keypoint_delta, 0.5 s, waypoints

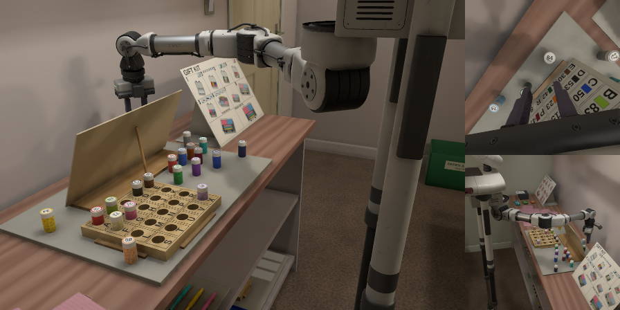R -303 374 1191, -4 99 9, 88 -1 47, 36. Base. Camera 525, 0 39 92, 100 1 0

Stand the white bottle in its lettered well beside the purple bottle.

R501574551503501493501501496 B500500500
